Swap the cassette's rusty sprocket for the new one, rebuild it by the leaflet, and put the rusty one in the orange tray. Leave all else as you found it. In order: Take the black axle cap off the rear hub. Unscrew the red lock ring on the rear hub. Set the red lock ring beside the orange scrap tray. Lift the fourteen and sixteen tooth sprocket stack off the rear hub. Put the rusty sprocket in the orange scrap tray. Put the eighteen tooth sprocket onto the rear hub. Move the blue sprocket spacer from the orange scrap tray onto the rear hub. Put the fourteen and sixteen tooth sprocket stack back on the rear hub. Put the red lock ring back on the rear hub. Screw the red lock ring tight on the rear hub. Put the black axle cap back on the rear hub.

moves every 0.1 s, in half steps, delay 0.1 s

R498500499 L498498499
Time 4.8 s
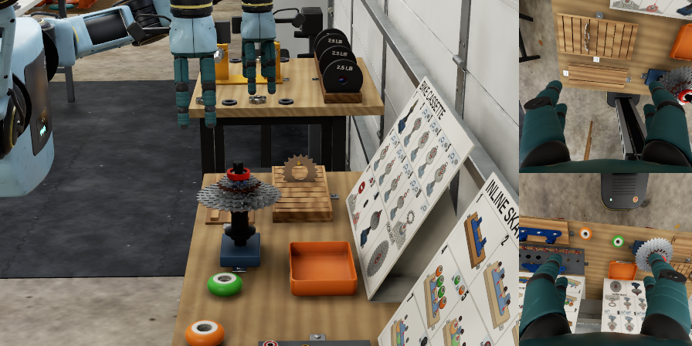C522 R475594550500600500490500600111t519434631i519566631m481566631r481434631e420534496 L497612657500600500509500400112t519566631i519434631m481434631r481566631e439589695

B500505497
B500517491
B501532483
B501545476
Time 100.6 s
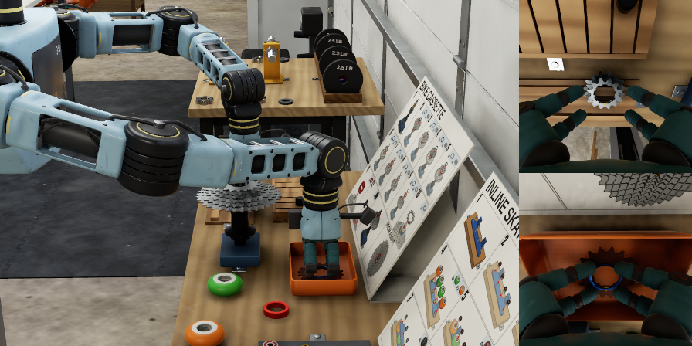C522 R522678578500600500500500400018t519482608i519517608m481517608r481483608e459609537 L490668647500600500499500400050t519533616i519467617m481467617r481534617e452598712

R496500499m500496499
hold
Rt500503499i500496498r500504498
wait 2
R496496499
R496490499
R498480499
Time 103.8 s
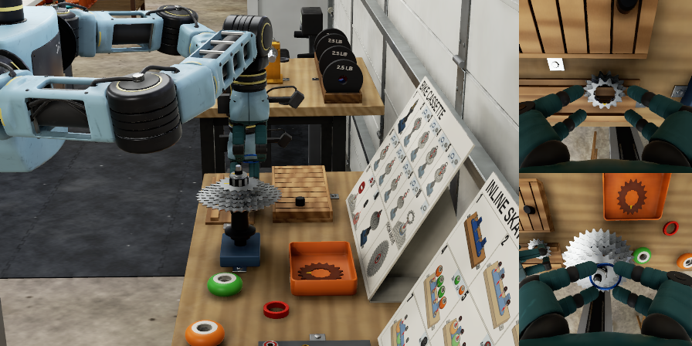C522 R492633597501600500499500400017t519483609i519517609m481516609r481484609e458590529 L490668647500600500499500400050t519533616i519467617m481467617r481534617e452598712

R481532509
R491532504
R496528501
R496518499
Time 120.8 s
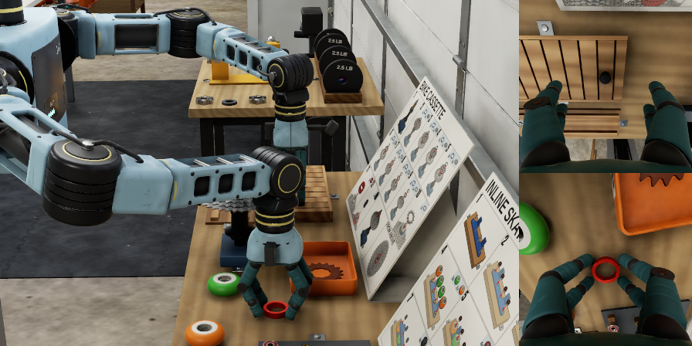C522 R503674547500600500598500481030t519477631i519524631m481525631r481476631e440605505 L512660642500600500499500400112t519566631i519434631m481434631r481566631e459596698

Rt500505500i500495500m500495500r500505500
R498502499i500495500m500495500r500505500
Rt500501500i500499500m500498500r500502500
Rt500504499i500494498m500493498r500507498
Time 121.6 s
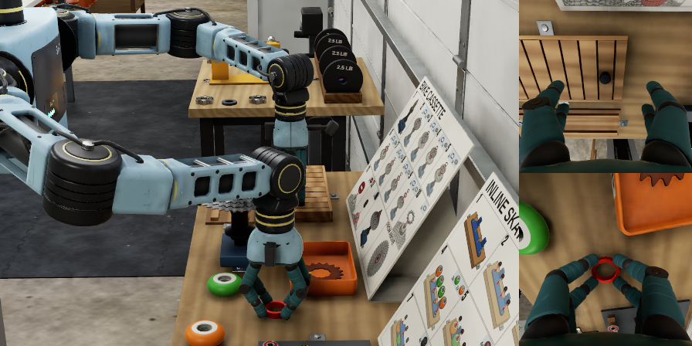C522 R503674547500600500598500481017t519484631i519517631m481518631r481482631e440605505 L512660642500600500499500400110t519563631i519437631m481437631r481563631e459596697

R491432516500490500500e506474500 Lt500489500i500511500m500511500r500489500
R487412538500478500500e510466503 Lt500488500i500511500m500511500r500489500
R482400559500464500500 Lt500489500i500511500m500511500r500489500
R477392577500452500500 L498500501t500489500i500511500m500511500r500489500
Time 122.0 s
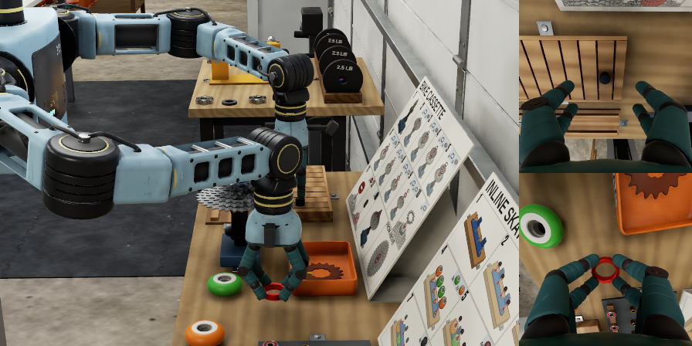C522 R502665549500600500599500486015t519485630i519517630m481517630r481482630e440602504 L512660642500600500499500400078t519546631i519452631m481452631r481548631e459596698

R474388586500446500500 Lt500488500i500511500m500511500r500489500
R473390590500438500500 Lt500488500i500511500m500512500r500489500
R472394594500430500500 Lt500488500i500512500m500512500r500488500
R472402596499424502500 Lt500495500i500512500m500512500r500488500
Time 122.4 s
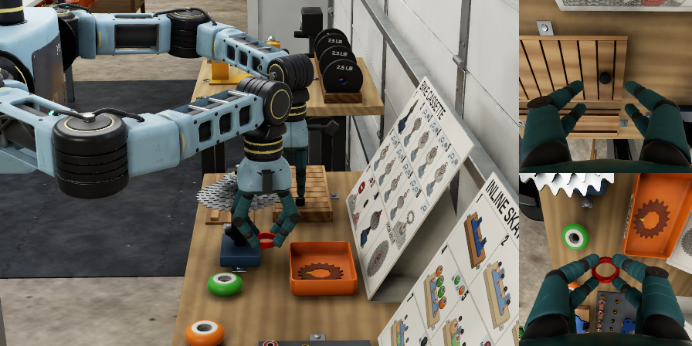C522 R499648561501600500599499514015t519485630i519517630m481517630r481482630e444596507 L512660642500600500499500400052t519532631i519464631m481465631r481536631e459596698

R471412598499422502500 Lt500494500i500505500m500505500r500495500
R469426604499422502500 Li500506500m500506500r500494500
R465442611500424500500 Lt500496499i500504499m500504499r500496499
R464462615500428500500 Lt500493498i500511497m500510497r500489497
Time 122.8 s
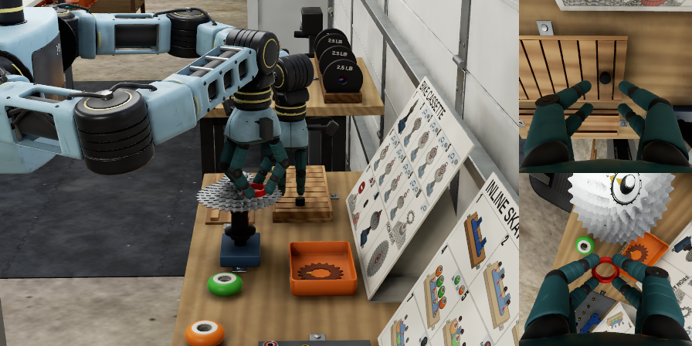C522 R494633577500600500585500553015t519485630i519517630m481517630r481482630e451591515 L512660642500600500499500400035t519524631i519473632m481474631r481526632e459596698

R465482613500436500500 Lt500500499i500502500m500501500r500498500
R471502592500452500500 Lt500501500
R478516566502466501500 Lt500503501i500497501m500497501
R486526536
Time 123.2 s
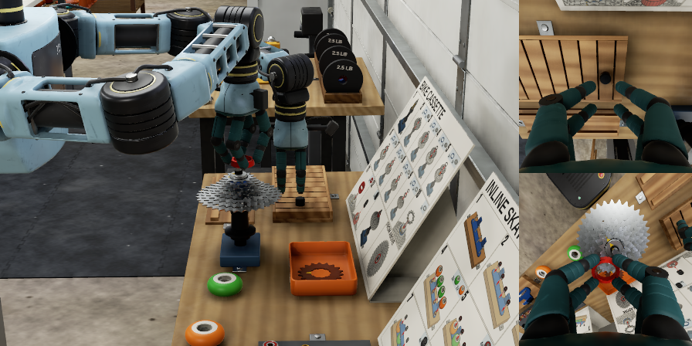C522 R490629593500600499562500579015t519485630i519517630m481517630r481482630e457589527 L512660642500600500499500400025t519521630i519480630m481479630r481520630e459596698

R493528517502490501500
R497522503 Lr500501500
hold
Rt499505499m500490497
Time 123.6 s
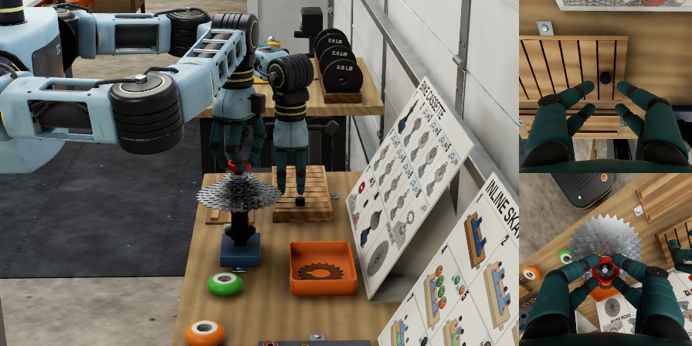C522 R488633599500600500553500585015t519485630i519517630m481517630r481482630e459590530 L512660642500600500499500400029t519523631i519477631m481477631r481522631e459596698

hold
hold
hold
hold
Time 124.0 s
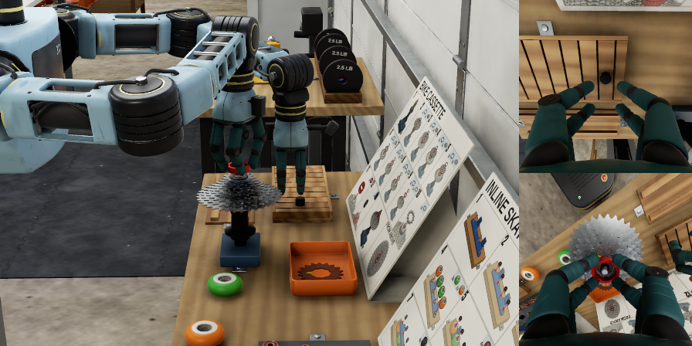C522 R488634599500600500552500585016t519485630i519517630m481516630r481482630e458591530 L512660642500600500499500400029t519523631i519477631m481477631r481523631e459596698

R497498497
hold
hold
hold
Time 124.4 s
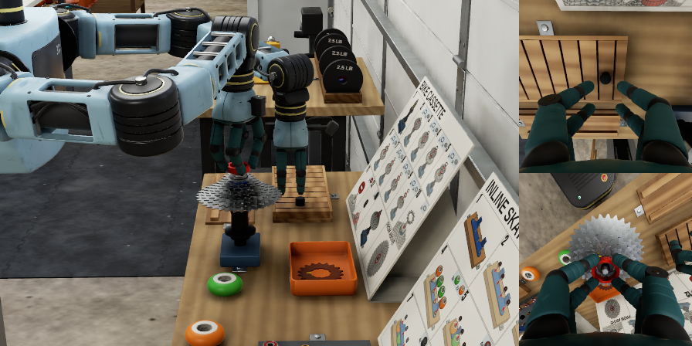C522 R488634599500600500552500585015t519485630i519517630m481516630r481482630e458591530 L512660642500600500499500400029t519523631i519477631m481477631r481523631e459596698

hold
R498504499m501492497
R498508499
R498510499
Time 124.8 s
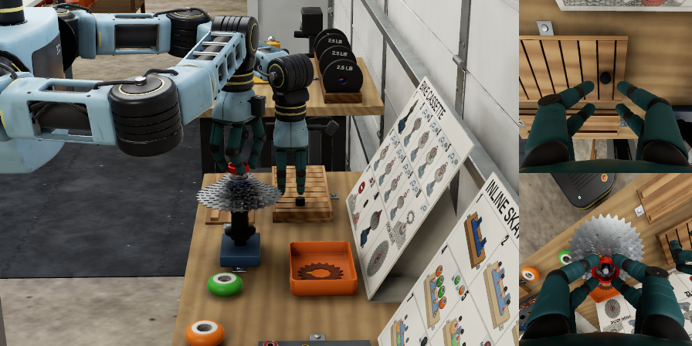C522 R488634599500600500552500585015t519485630i519517630m481516630r481482630e458591530 L512660642500600500499500400029t519523631i519477631m481477631r481523631e459596698

R498510499
Rt500504499i501489496m501494498r501511496
R498504499500508500500t500503499
R498500499500550500500
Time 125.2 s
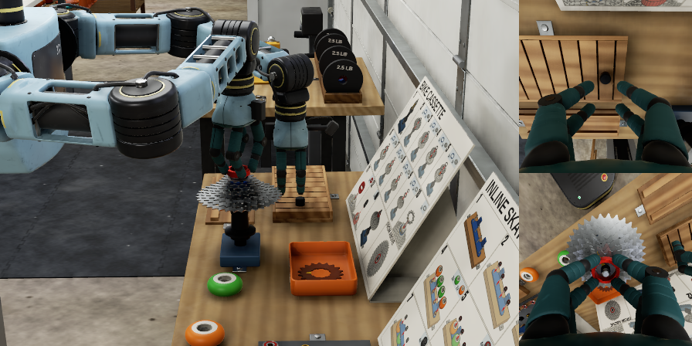C522 R488635599500600500552500585014t519486630i519517630m481515630r481482630e458592530 L512660642500600500499500400029t519523631i519477631m481477631r481523631e459596698

R498500499500598500500i501490496e499492502
R498500499500638500500
R498500499500654500500t499505498i501489496m501492497
R498500499500660500500i501488495m501491497r501513495
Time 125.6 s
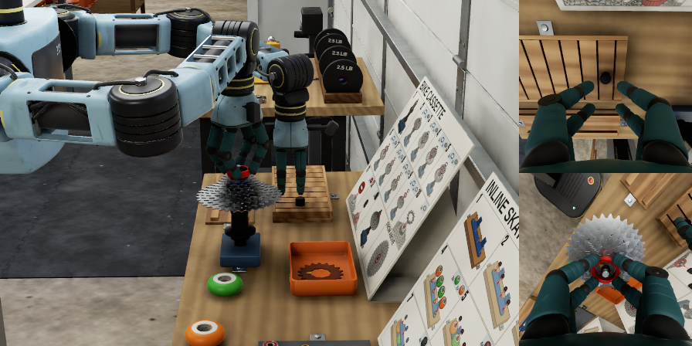C522 R488636599500600500582500557016t519484630i519517630m481517630r481482630e458591530 L512660642500600500499500400029t519523631i519477631m481477631r481523631e459596698

R500500500500662500500m501490496
R500500500498662499500
R498500499498662499500t499507498
R498500499499662498500
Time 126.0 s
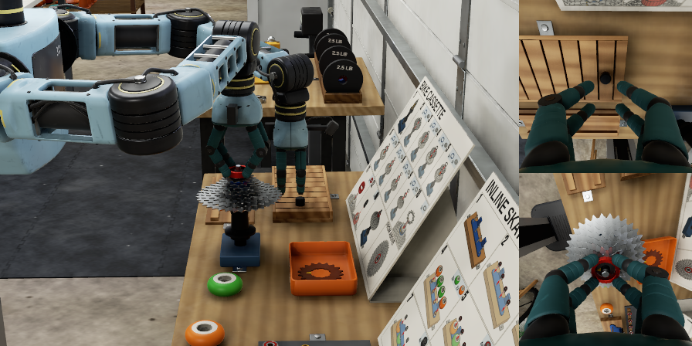C522 R488636599499600500596501472016t519484630i519516630m481518630r481482630e458590530 L512660642500600500499500400029t519523631i519477631m481477631r481523631e459596698

R498500499501662498500
R498500499501662498500
R499500498500662500500
R499500498500662500500
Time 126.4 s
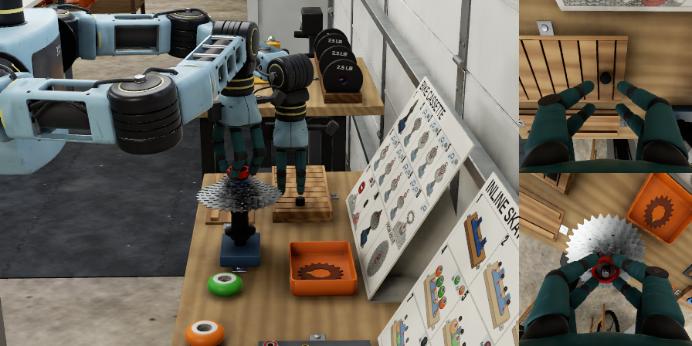C522 R488636599500600500548500412016t519484630i519516630m481518630r481483630e458590529 L512660642500600500499500400029t519523631i519477631m481477631r481523631e459596698

R499500498500662500500
R498500499500660500500
R498500499500660500500
R498500499500662500500
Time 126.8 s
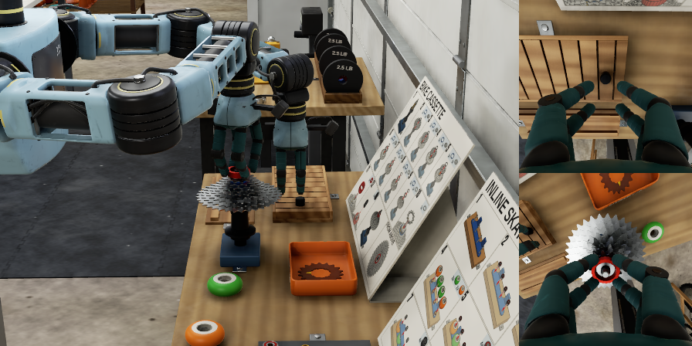C522 R488636599500600500452500412016t519484630i519516630m481518630r481483630e458590529 L512660642500600500499500400029t519523631i519477631m481477631r481523631e459596698

R498500499500662500500
R498500499500662500500
R498500499499662502500e500494500
R498500499499662502500
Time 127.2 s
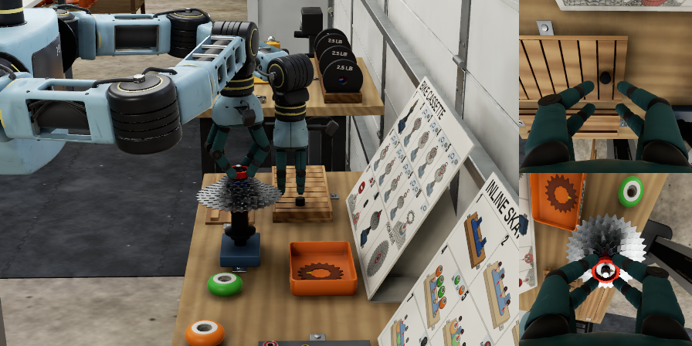C522 R488636599500600500401501483016t519484630i519517630m481518630r481483630e458590529 L512660642500600500499500400029t519523631i519477631m481477631r481523631e459596698

R498500499499662502500
R496500499500662500500
R498500499500662500500
R498500499500662500500
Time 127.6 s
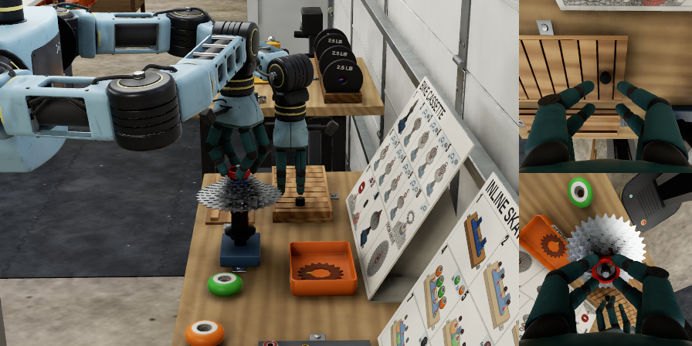C522 R488636599500600500425500567016t519484630i519517630m481518630r481483630e458589529 L512660642500600500499500400029t519523631i519477631m481477631r481523631e459596697

R498500499500652500500
R498500499500612500500
hold
R498500499
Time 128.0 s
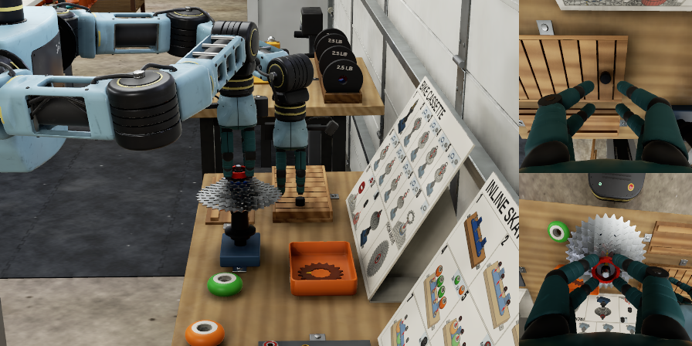C522 R488636599500600500499500600016t519484630i519517630m481518630r481483630e458589529 L512660642500600500499500400029t519523631i519477631m481477631r481523631e459596697

hold
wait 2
Rt500503499i500494498m500494499r500506498
R498500499500496500500t500499500i500499500m500501500r500501500
Rt500498500i500502500m500502500r500498500
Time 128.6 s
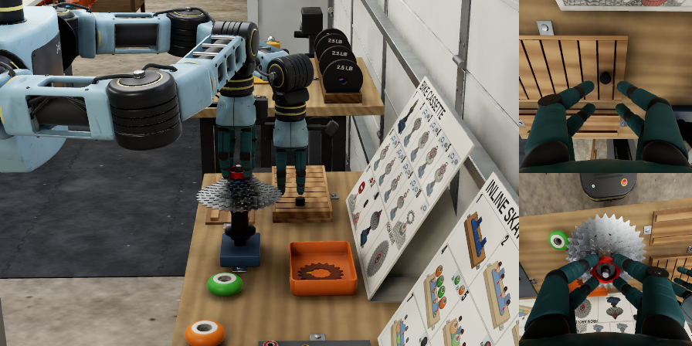C522 R488636599500600500509500600017t519484630i519517630m481518630r481483630e458589529 L512660642500600500499500400029t519523631i519477631m481477631r481523631e459596697

R498500499500486500500t500496500i500504500m500504500r500496500
R498500499500446500500t500492500i500507500m500507500r500493500
R498498499500400500500t499491500i500508500m500508500r500492500
R498498499500364500500t500494501m500505501r500495501
